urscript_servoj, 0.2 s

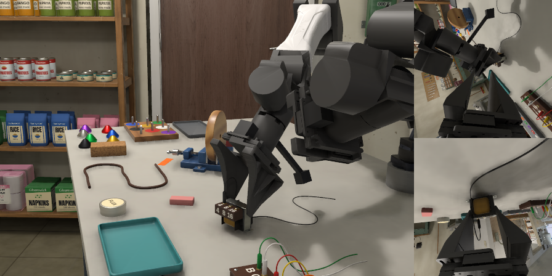R joints 56 39 80 21 106 18, 399 141 35, 58 36 -73, -53 85 0, 49. L joints -19 -11 123 53 31 0, 315 232 159, 40 -77 -50, 4 56 -83, 32. Camera 565 859 335, -14 -96 -24, -99 15 0
servoj([0.9755, 0.6796, 1.3893, 0.3650, 1.8509, 0.3173]) # right
rq_move(89) # right
servoj([-0.3270, -0.1857, 2.1494, 0.9180, 0.5378, 0.0008]) # left
rq_move(145) # left

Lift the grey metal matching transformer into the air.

servoj([0.9515, 0.5439, 1.5522, 0.2970, 1.7653, 0.2439]) # right
rq_move(124) # right
servoj([-0.2960, -0.1805, 2.1360, 0.9158, 0.5213, -0.0497]) # left
rq_move(162) # left
